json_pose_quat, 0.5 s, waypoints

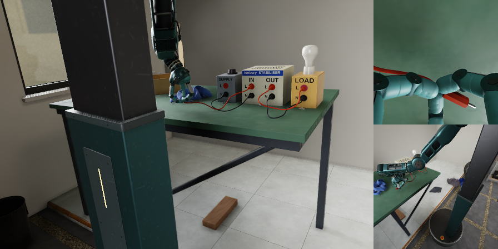R 435 304 39, 8 1 -100, -9 100 0, 0, tips 0 -6 132, 8 5 138, -8 5 138. Base. Camera -435 -523 305, 70 65 -30, 66 -74 -8
{"arm": {"position": [0.435, 0.304, 0.039], "rotation": [0.038, -0.043, 0.998, 0.002], "gripper": 0.000, "thumb": [0.000, -0.006, 0.132], "index": [0.008, 0.005, 0.138], "middle": [-0.008, 0.005, 0.138]}, "base": [0.000, 0.000, 0.000]}

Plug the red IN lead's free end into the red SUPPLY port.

{"arm": {"position": [0.504, 0.279, 0.058], "rotation": [0.083, 0.228, 0.968, 0.061], "gripper": 0.009, "thumb": [0.000, 0.003, 0.125], "index": [-0.017, -0.009, 0.113], "middle": [0.017, -0.009, 0.113]}}
